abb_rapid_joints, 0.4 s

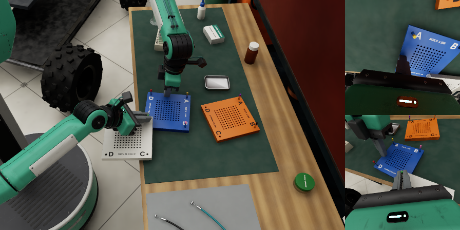R joints 52 2 -81 91 -143 44 20, 501 278 913, 27 77 -59, 94 -34 -2, 5. L joints 58 72 -75 107 84 -80 -107, 476 417 890, -10 -9 -99, 63 -77 0, 0. Torso joints 690. Camera 926 -186 1756, -35 50 -80, 79 62 4
T_ROB_R: MoveAbsJ [52.2,2.4,-81.1,91.3,-143.0,43.8,19.7], vmax, fine, tool0;
T_ROB_R: g_MoveTo 5.0;
T_ROB_L: MoveAbsJ [58.0,72.4,-75.3,107.3,83.7,-79.7,-107.1], vmax, fine, tool0;
T_ROB_L: g_MoveTo 0.0;
Set_torso [690.2];

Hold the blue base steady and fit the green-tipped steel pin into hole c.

T_ROB_R: MoveAbsJ [52.6,2.4,-81.4,91.0,-142.2,44.9,19.6], vmax, fine, tool0;
T_ROB_R: g_MoveTo 0.0;
T_ROB_L: MoveAbsJ [57.6,72.1,-75.6,106.8,83.7,-79.4,-107.3], vmax, fine, tool0;
Set_torso [689.0];
